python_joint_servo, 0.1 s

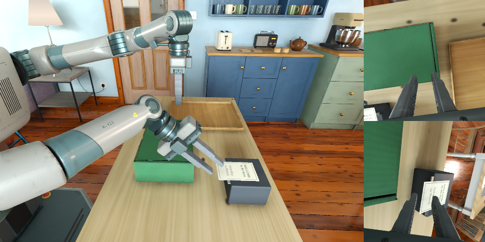R joints 88 29 -88 87 45 -67 156, 864 -149 92, 74 0 -67, 67 1 74, 32. L joints 101 12 -79 56 91 -106 46, 745 88 198, 0 0 -100, -1 100 0, 30. Torso joints 544. Base. Camera 784 -594 497, -3 87 -50, 100 4 1
right.servo_j([1.537, 0.502, -1.540, 1.513, 0.792, -1.171, 2.726])
right.gripper.move(0.032)
left.servo_j([1.758, 0.204, -1.386, 0.972, 1.596, -1.849, 0.800])
left.gripper.move(0.030)
torso.move(0.544)
base.move(0.000, 0.000, 0.000)

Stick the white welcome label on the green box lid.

right.servo_j([1.530, 0.479, -1.535, 1.450, 0.798, -1.142, 2.695])
left.servo_j([1.758, 0.205, -1.386, 0.972, 1.597, -1.849, 0.800])
